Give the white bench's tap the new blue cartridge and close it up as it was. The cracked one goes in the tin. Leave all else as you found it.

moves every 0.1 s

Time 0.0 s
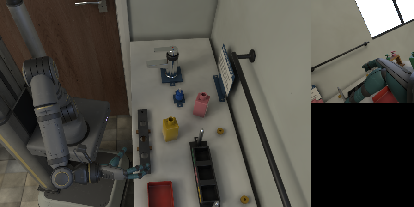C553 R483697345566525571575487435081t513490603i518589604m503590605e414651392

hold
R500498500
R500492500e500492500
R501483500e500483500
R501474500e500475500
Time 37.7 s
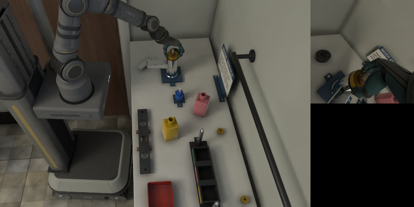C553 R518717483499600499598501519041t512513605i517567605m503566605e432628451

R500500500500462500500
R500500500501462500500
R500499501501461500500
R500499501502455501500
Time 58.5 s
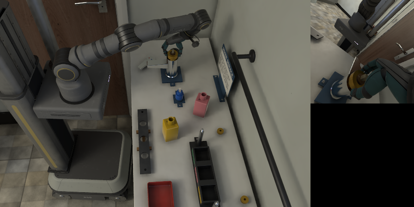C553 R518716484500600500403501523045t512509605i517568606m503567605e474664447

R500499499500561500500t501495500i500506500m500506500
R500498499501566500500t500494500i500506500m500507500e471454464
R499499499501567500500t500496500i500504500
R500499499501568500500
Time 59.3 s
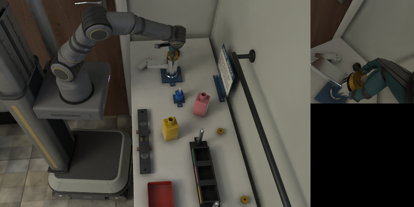C553 R518716484500600499516501599057t513504605i517574606m503574605e451636433

R500500498500564500500
R500500498500561500500
R500499499500555499500
R501499500500547499500
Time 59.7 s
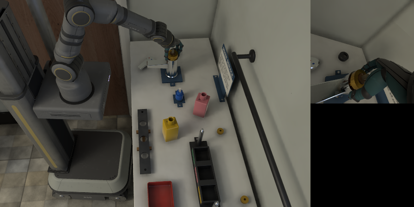C553 R518717483498600498577502563057t513504605i517574606m503574605e438629441

R501498501501541498500
R501498501501538499500
R501498501501539499500
R502498500500541499500
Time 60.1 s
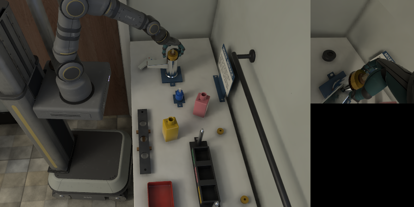C553 R518717484498600500597501522057t513504605i517574606m503574605e432628449

R503498499499544499500
R503498499499552499500
R502498499499559499500
R501499499499565499500
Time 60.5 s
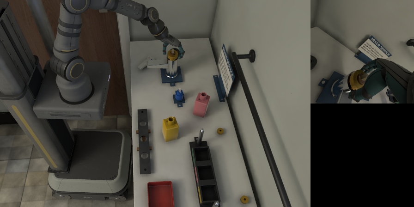C553 R518716483499600500594501466057t513504605i517574606m503574605e432630459

R500499499499567499500e518525545
R500500500499567499500
R499500500500567499500
R499501500500566500500
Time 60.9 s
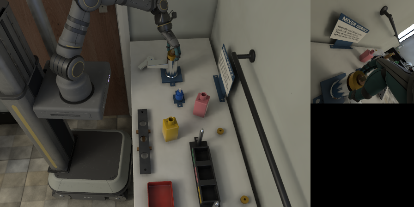C553 R519716483500600500543500410057t513504605i517574606m503574605e440639473

R499501500500566500500
R499500500500566501500
R500500500500565501500
R500500499500556501500
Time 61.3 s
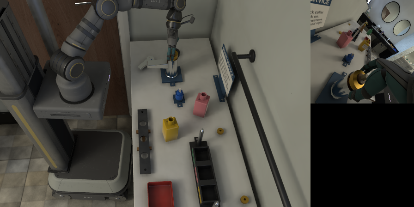C553 R518716484501600500477500403057t513504605i517574606m503574605e453654479

R500500499500545501500
R499499498500528501500
hold
hold
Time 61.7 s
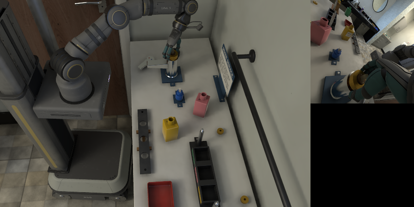C553 R518716483500600500433500426057t513504605i517574606m503574605e461662476

hold
hold
Rt500502500i500499500m500497500
Rt500504500i500497500m500495500
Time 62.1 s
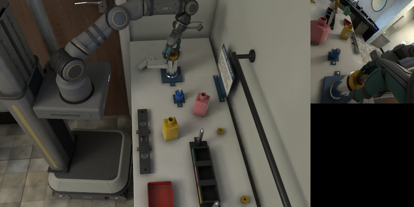C553 R518716483500600500433500426057t513504605i517574606m503574605e462662476

Rt500504500
Rt500504500i500497500m500495500
Rt500504500i501497500m500495500
Rt500504500i501497500m500495500
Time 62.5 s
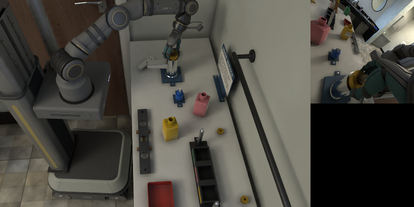C553 R518716483500600500433500426047t513509605i517570606m503568605e462662476

Rt500504500i500497500m500495500
Rt500499500i500496500m500499500
Ri500495500
Ri500498500
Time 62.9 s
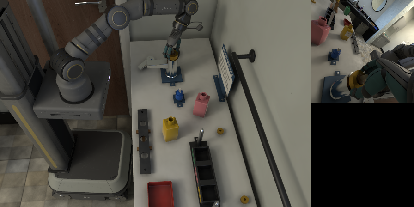C553 R518716483500600500433500426045t513509605i518567606m503566606e462662476

Rt500508499i500496499m501496499
Rt501516498i499491498m501494498
R501499500500498500500t501522496i499487497m500492498
R500499500501489500500m500492498
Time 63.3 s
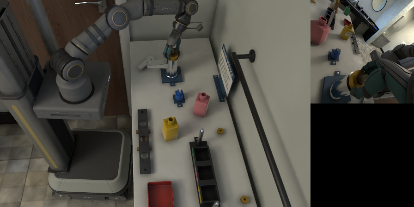C553 R518716483500600500433500426041t513511604i517566605m503565605e462662476

R500499500501476500500t501521496i500486498m500491498
R500499499501458499500
R500499499500444499500
R500499499500434499500
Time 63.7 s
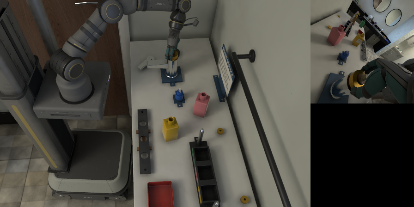C553 R518716483500600501466501406041t513512604i518566605m503565605e454654479

R501499500499431500500
R500499500499429500500
R500499500500429500500
R500499500500429500500
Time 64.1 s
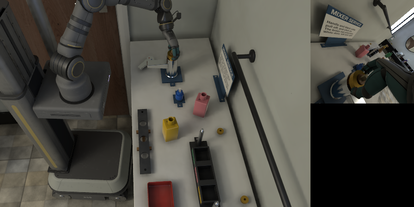C553 R518716483500600500535500406041t513512604i518566605m503565605e439639473

R500499500500430500500
R500499500500430500500
R499499501501432500500
R499499501501441500500
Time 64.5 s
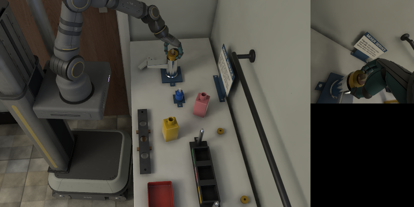C553 R519716483499600500596501471041t513512604i518566605m503565605e432630459

R499499501501451500500
R499499500500458500500
R499499500500461500500
R499500500500463500500
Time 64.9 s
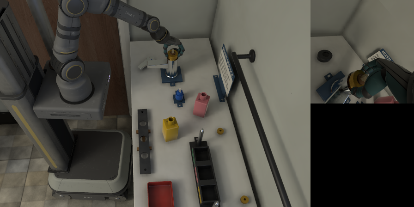C553 R518716483500600499597501525041t513513604i518567605m503566605e432627450

R500500500501464500500
R500499500501464501500
R499499500501458501500
R499499500502447502500
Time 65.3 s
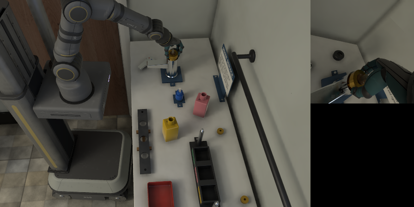C553 R518716483501600497578501563041t513513604i518567605m503566605e437628442

R499499500502437502500
R500499500503432502500
R500499500503436501500
R500499499502447501500
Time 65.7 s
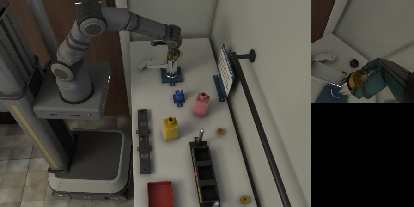C553 R518716483501600499516501599041t512512604i518566605m503565605e451635434

R500498499501463501500
R500497499501479501500
R500496499
R499496499
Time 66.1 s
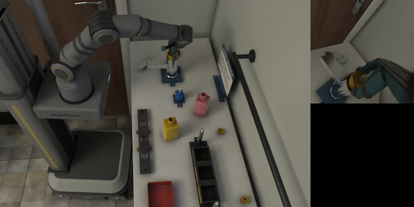C553 R518716483500600500482500598041t512512604i518566606m503565605e458641433

R499496500500500500500
hold
R500498500
hold
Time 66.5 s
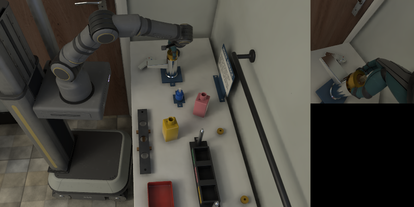C553 R518715483500600500482500598041t512512604i518566606m503565605e457641433

hold
hold
hold
hold
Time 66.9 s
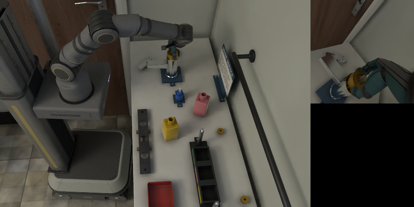C553 R518715483500600500482500598041t512512604i518566606m503565605e457641433

Rt503520496m501490498
hold
hold
R499487500
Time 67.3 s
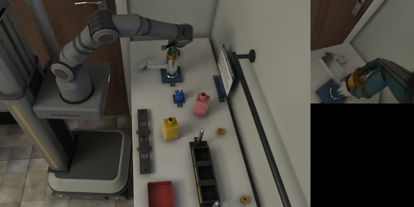C553 R518715484500600500482500598041t513512604i518566606m503565606e457641433

R499476500
R499466500500501500500
R499464501500503500500
R495471508500509500500
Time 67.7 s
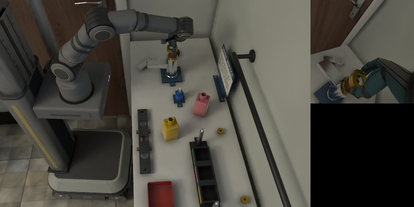C553 R518706484500600500483500599041t514511604i518566606m503564606e454638434

R490481516500514500500
R485496525500518500500
R482508530500521500500
R481517533500523500500
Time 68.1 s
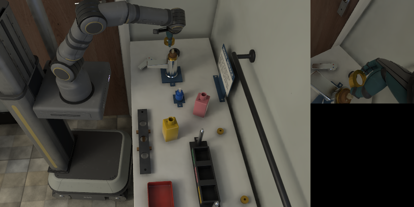C553 R514703491500600500502500600041t514511604i518566606m503564606e447633436

R481522532500524500500
R482525532500524500500
R482526530500524500500
R483528530501524500500
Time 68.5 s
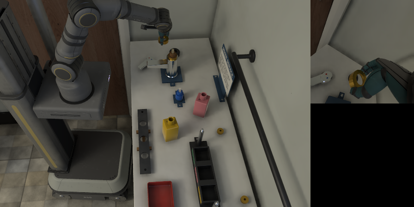C553 R508711502500600499530501596041t514511604i518566606m503564606e442630441

R483529529501524499500t500521496
R484530528500524499500
R484531527500524500500
R485532526500524500500
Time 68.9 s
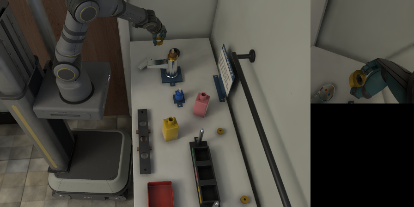C553 R502721512500600499555501583041t514511604i518566606m503564606e440630447

R485533525500524500500
R486533525501523500500
R486533523501523500500
R488534520500522499500
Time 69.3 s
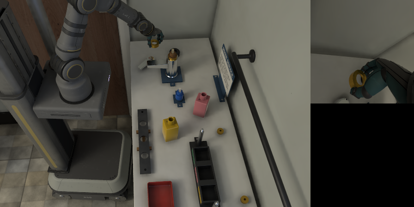C553 R497733520498600500576501565041t514512604i518566606m503564606e437633463

R490533517500522499500
R494530512500518498500
R497525507500513498500
R499522502500507499500
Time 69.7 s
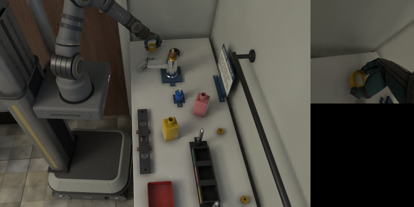C553 R495744525500600500588500547041t514512604i518566606m503564606e428640480

R500520500
R500514499
hold
hold
